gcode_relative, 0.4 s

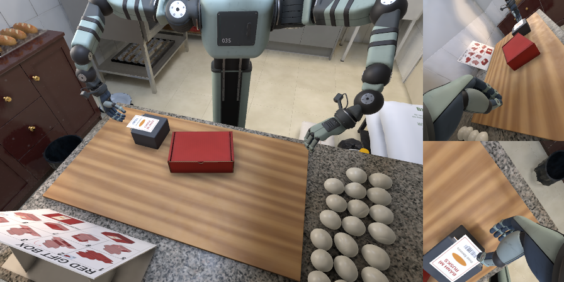R 288 -473 855, 26 83 -50, -15 -47 -87, 46, tips 12 10 104, 18 68 105, 3 69 105, -11 69 102. L 515 225 928, -1 -16 -99, -35 93 -15, 0, tips 12 -37 104, 18 -45 105, 3 -41 105, -10 -42 102. Base. Camera 1022 -69 1514, -67 -3 -75, -2 100 -2

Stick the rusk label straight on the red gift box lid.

T1 G91 G1 X11.3 Y35.6 Z-11.9 A3.4 B-1.0 C0.4 S31.2
T1 M100 (thumb) 0.0 5.8 0.0
T1 M100 (index) 0.0 -6.5 0.0
T1 M100 (middle) 0.0 -5.6 0.0
T1 M100 (ring) 0.0 -6.5 0.1
